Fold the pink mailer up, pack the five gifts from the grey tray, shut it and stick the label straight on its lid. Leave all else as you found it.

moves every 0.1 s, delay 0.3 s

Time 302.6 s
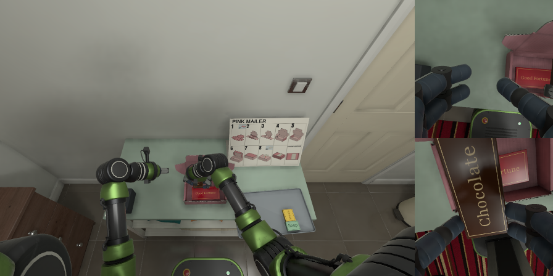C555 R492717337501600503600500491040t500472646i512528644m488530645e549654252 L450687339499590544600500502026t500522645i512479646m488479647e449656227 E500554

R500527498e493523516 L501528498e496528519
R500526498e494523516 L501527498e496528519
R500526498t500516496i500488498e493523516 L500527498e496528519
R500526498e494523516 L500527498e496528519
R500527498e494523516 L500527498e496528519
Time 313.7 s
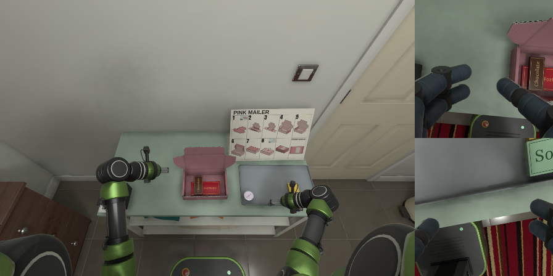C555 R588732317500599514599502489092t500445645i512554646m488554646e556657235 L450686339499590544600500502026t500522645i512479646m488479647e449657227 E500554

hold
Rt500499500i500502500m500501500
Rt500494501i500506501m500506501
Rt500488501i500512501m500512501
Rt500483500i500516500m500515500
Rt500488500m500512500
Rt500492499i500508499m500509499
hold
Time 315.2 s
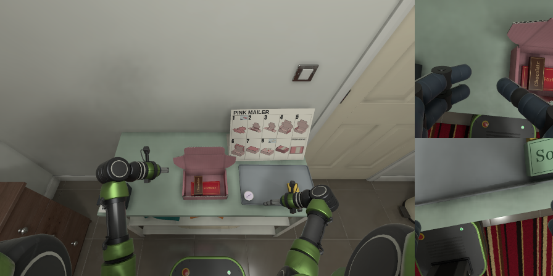C555 R588732317500599514599502489126t500427646i512572647m488572647e556657235 L450686339499590544600500502026t500522645i512479646m488479647e449657227 E500554

R547507549503492498500t500511500i500488500m500488500
R537506540503492498500t500511500i500487500m500487500
R522503524t500511500i500495500m500495500
Rt500504500i500495500m500495500
Rt500504500i500497500m500496500
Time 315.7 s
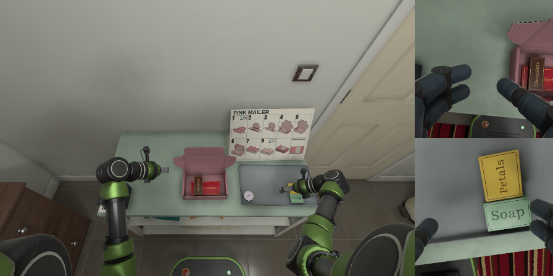C555 R606734335500599515600501493090t500445646i512552646m488553647e572654255 L450686339499590544600500502026t500522645i512479646m488479647e448657227 E500554

R499499498t500505500i500494500m500494500
Rt500502500i500498500m500498500
Rt500507499i500494500m500494500 L499501499
Rt500499500i500501500m500501500
R500500500m500501500
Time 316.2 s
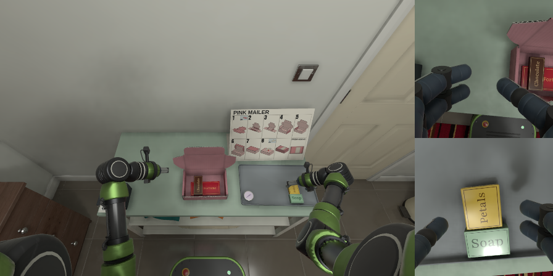C555 R612735341500599517600500498071t500455646i512543646m488544647e578651263 L450686339499590544600500502026t500522645i512479646m488479647e449657227 E500554

Rt500497500
hold
hold
R497509499499499500500i500499500m500499500
R496517500498498500500t500505500i500496500m500496500
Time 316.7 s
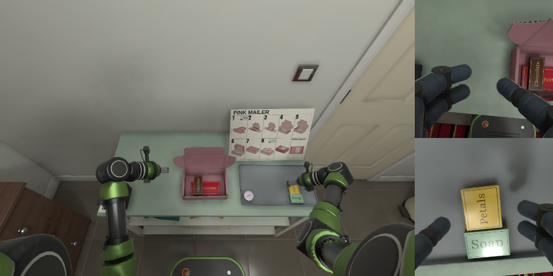C555 R612735342500599517600500497069t500456646i512542646m488542647e578651263 L450686339499590544600500502026t500522645i512479646m488479647e448657227 E500554

R497517500t500502500i500498500m500498500
R498510499t500507500i500495500m500495500
Rt500499500i500501500m500500501
Rt500499500i500501500m500501500
Rm500501500
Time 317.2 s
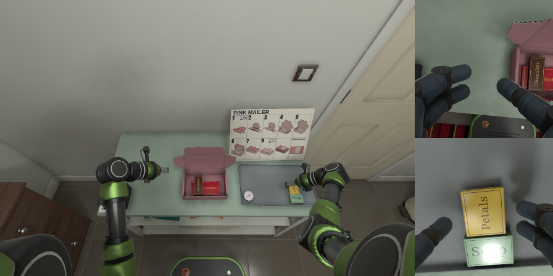C555 R612739342500599515600500499064t500459645i512540646m488540647e580650266 L450686339499590544600500502026t500522645i512479646m488479647e448657227 E500554

hold
hold
R499500498
R499504498e509495518 L499506499e496506519
R499511498e509502518 L499513498e496513518
R499517498e509509518 L499519498e496519518
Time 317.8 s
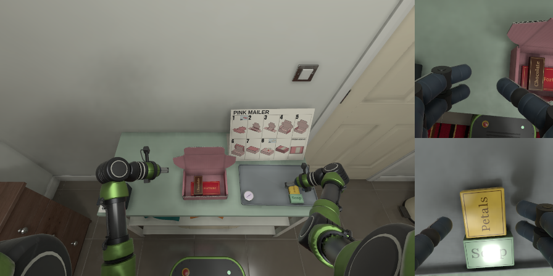C555 R612740342500599515600500499065t500459645i512540646m488540647e580649266 L450686339499590544600500502026t500522645i512479646m488479647e448657227 E500554

R499516498e509509517 L499518498e496520518
hold
L499505499
R499500498
hold
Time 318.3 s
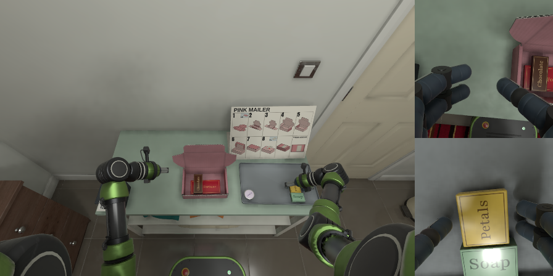C555 R612740342500599515600500499065t500459645i512540646m488540647e580649267 L450686339499590544600500502026t500522645i512479646m488479647e448656227 E500554

hold
Rt500501500i500499500m500499500
Rt500509500i500491500m500491500
Rt500512500i500488500m500488500
Rt500512500i500488500m500488500
Rt500502500i500498500m500498500
Rt500506498i500496499m500495499
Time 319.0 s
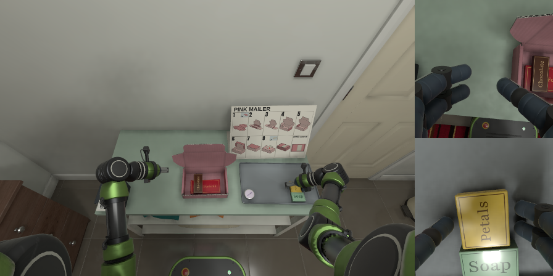C555 R612740342500599515600500499057t500463646i512536647m488536647e580649267 L450686339499590544600500502026t500522645i512479646m488479647e448657227 E500554

Rt500513496i500491498m500491497
Rt500517495i500488497m500488497
Rt500515496m500488497
Rt500515496i500486497m500486497
hold
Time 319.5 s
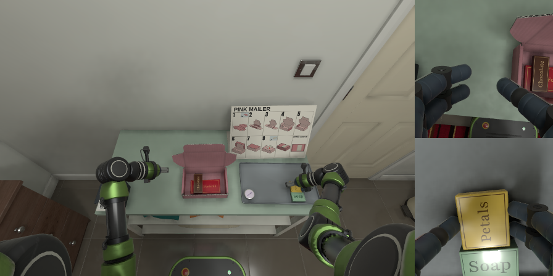C555 R612740342500599515600500499045t500469645i512531646m488531647e580649267 L450686339499590544600500502026t500522645i512479646m488479647e448657227 E500554

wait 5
R496489498
R492480499
R480473499
R467472499
R453473497
R445475497
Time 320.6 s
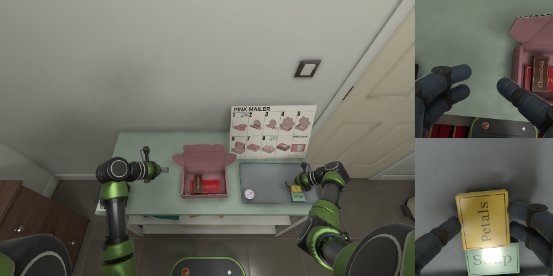C555 R610736342500599515600500499044t500470644i512531646m488531646e579650265 L450686339499590544600500502026t500522645i512479646m488479647e448657227 E500554

R440478497
R438482497
R437486498
R436490498 L500501498
R436491499
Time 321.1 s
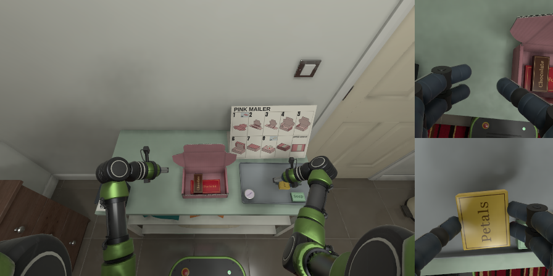C555 R590725342501599515600499499044t500470644i512531646m488531646e568655255 L450686339499590544600500502026t500522645i512479646m488479647e449657228 E500554

R435492499
R436492499
R436493499t500515497i500492498m500484496
R436495499501500500500
R435496499
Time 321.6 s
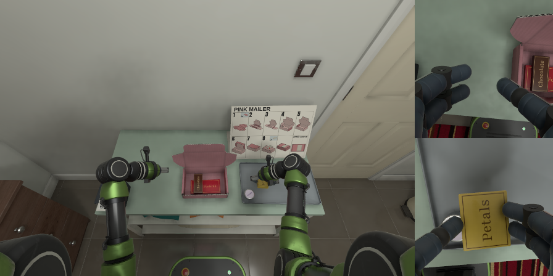C555 R564721342501599515600499499041t500471644i512527646m488531647e560657246 L450686339499590544600500502026t500522645i512479646m488479647e449657227 E500554

R435498500501500499500
R435500500501500498500
R435501501501500497500
R435503500
R436508500
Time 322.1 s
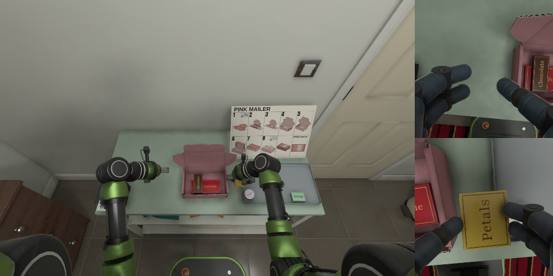C555 R537719342502599515600498499041t500471645i512527646m488531647e557657243 L450686339499590544600500502026t500522645i512479646m488479647e449657227 E500554

R440512499500500500500
R458511499
R478506499
hold
hold
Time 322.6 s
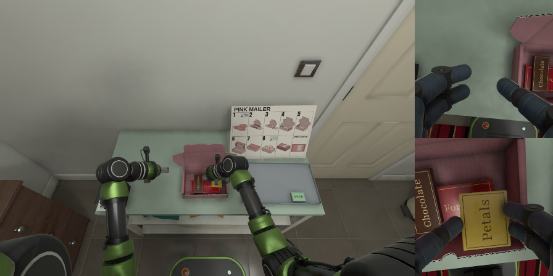C555 R511721343506599516600495499041t500471645i512527646m488531647e554657247 L450686339499590544600500502026t500522645i512479646m488479647e449657227 E500554

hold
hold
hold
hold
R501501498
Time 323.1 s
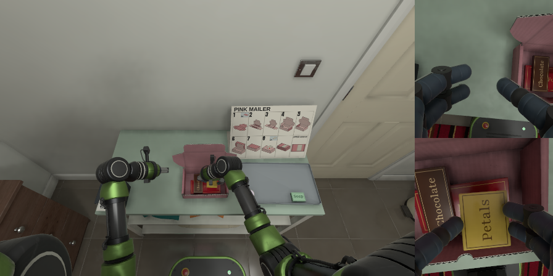C555 R507722343505599516600495499041t500471645i512527646m488531647e553656249 L450686339499590544600500502026t500522645i512479646m488479647e449657227 E500554

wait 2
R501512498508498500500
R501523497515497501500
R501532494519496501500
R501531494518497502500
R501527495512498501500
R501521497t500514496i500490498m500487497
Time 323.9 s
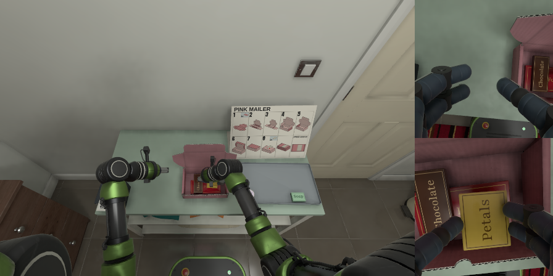C555 R508725343504597522600495500041t500471645i512527646m488531647e554657246 L450686339499590544600500502026t500522645i512479646m488479647e449657227 E500554

R501513499t500491503i500504502m500506503
Rt500486504i500509503m500513505
Rt500478504i500518503m500525506
Rt500480502m500529505
R501508498t500480502i500509500m500533505
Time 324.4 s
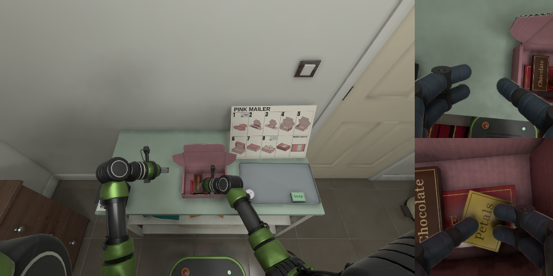C555 R508734343503592538600496502015t500485642i512518644m488515642e555657242 L450686339499590544600500502026t500522645i512479646m488479647e449657228 E500554

Rt500493500m500533504
Rt500500501m500533504
Rt500503500m500530503
Rt500503500m500496500
Rt500504500m500485500
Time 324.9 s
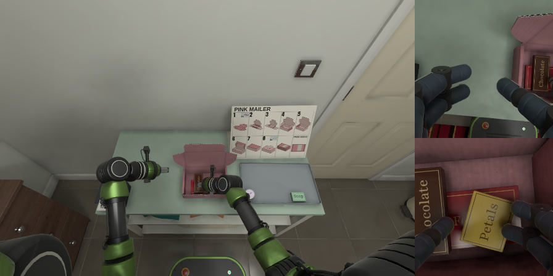C555 R508734344503592538600496502055t500460646i512535647m488529644e556657242 L450686340499590544600500502026t500522645i512479646m488479647e449657228 E500554

Rt500504500m500482499
Rt500501500m500489499
Rm500495499
Rm500499500
hold
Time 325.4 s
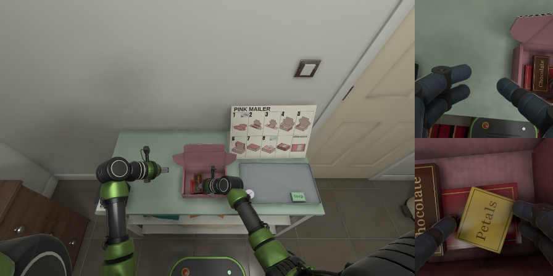C555 R508736343502593538600497502058t500463645i512536646m488540647e556657241 L450686339499590544600500502026t500522645i512479646m488479647e449657228 E500554

hold
hold
R499500498
hold
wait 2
R499479499499502501500
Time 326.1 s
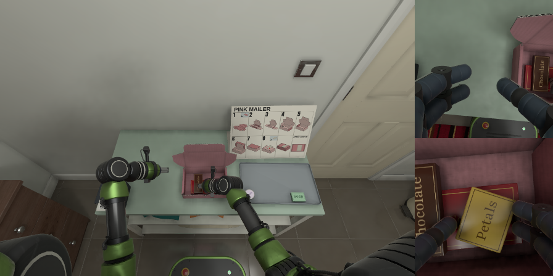C555 R508736342502593538600497502055t500463645i512536646m488536647e556657241 L450686339499590544600500502026t500522645i512479646m488479647e449657227 E500554

R501459499498505501500t500497500i500502500m500502500
R513449497496510502500
R530457494494514503500
R547472492492518503500
R558485492492519504500
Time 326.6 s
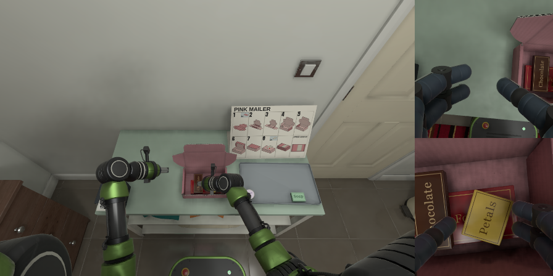C555 R508728343503593536600498499057t500462645i512537646m488537647e556657240 L450686339499590544600500502026t500522645i512479646m488479647e449657227 E500554

R564493491491520504500
R565498491491521504500
R560502490491522503500
R553508489491522503500
R546514488490521503500
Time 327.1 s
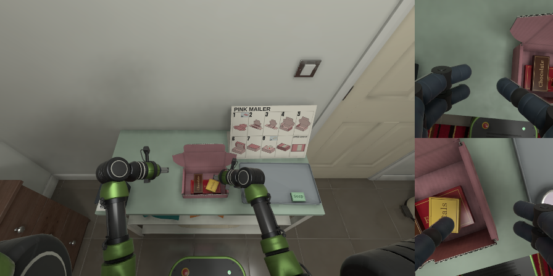C555 R528718340505597525597502474060t500461645i512538646m488538646e558657233 L450686339499590544600500502026t500522645i512479646m488479647e449657228 E500554

R540520488491521504500
R533531489492518503500
R526539491494515502500
R516532494496509501500
R508518496
